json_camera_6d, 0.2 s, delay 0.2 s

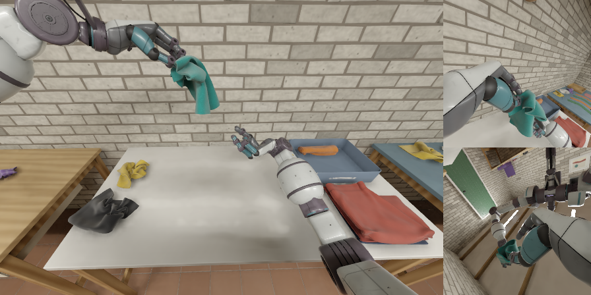R 60 -51 612, -76 -61 -21, -26 58 -77, 24, tips 22 27 153, 22 89 155, 9 54 93. L -119 -236 442, 78 50 38, -24 79 -56, 3, tips 21 -51 151, 31 -73 155, 6 -75 155. Base. Head 0 38. Camera 1501, 0 -79 -62
{"right": {"position": [0.060, -0.051, 0.612], "rotation": [-0.593, 0.532, 0.604, -0.258, 0.585, -0.769], "gripper": 0.024, "thumb": [0.022, 0.027, 0.153], "index": [0.022, 0.089, 0.155], "middle": [0.009, 0.054, 0.093]}, "left": {"position": [-0.119, -0.236, 0.442], "rotation": [0.576, -0.350, -0.739, -0.235, 0.795, -0.560], "gripper": 0.003, "thumb": [0.021, -0.051, 0.151], "index": [0.031, -0.073, 0.155], "middle": [0.006, -0.075, 0.155]}, "base": [0.000, 0.000, 0.000], "head": [-0.001, 0.663]}

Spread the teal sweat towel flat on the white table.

{"right": {"position": [0.050, -0.050, 0.607], "rotation": [-0.664, 0.475, 0.578, -0.243, 0.594, -0.767], "gripper": 0.022, "thumb": [0.022, 0.028, 0.153], "index": [0.022, 0.088, 0.155], "middle": [0.008, 0.055, 0.093]}, "left": {"position": [-0.122, -0.238, 0.434], "rotation": [0.542, -0.386, -0.746, -0.208, 0.799, -0.565], "gripper": 0.000, "thumb": [0.025, -0.076, 0.140], "index": [0.029, -0.052, 0.146], "middle": [0.006, -0.063, 0.150]}, "base": [0.000, 0.000, 0.000], "head": [-0.001, 0.663]}
